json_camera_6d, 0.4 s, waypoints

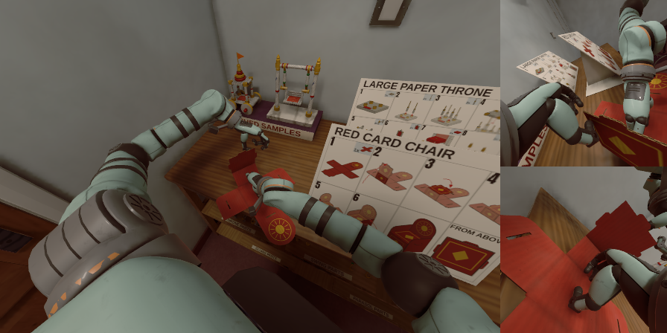R 12 78 651, -3 44 90, -48 -79 38, 18, tips 14 18 90, 14 61 92, 5 37 62. L 24 -54 603, 24 82 52, -96 12 26, 19, tips 13 -17 90, 14 -61 92, 5 -37 62. Base. Head 39 44. Camera 558, -10 -63 -77
{"right": {"position": [0.012, 0.078, 0.651], "rotation": [-0.879, 0.416, -0.231, -0.475, -0.795, 0.378], "gripper": 0.018, "thumb": [0.014, 0.018, 0.090], "index": [0.014, 0.061, 0.092], "middle": [0.005, 0.037, 0.062]}, "left": {"position": [0.024, -0.054, 0.603], "rotation": [-0.150, 0.562, -0.814, -0.959, 0.118, 0.259], "gripper": 0.019, "thumb": [0.013, -0.017, 0.090], "index": [0.014, -0.061, 0.092], "middle": [0.005, -0.037, 0.062]}, "base": [0.000, 0.000, 0.000], "head": [0.681, 0.769]}

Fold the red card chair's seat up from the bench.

{"right": {"position": [0.013, 0.081, 0.657], "rotation": [-0.880, 0.415, -0.230, -0.474, -0.799, 0.371], "gripper": 0.020, "thumb": [0.016, 0.016, 0.093], "index": [0.014, 0.061, 0.092], "middle": [0.005, 0.037, 0.062]}, "left": {"position": [0.024, -0.078, 0.565], "rotation": [-0.095, 0.628, -0.772, -0.966, 0.130, 0.224], "gripper": 0.019, "thumb": [0.014, -0.017, 0.090], "index": [0.014, -0.060, 0.092], "middle": [0.005, -0.037, 0.062]}, "base": [0.000, 0.000, 0.000], "head": [0.680, 0.769]}
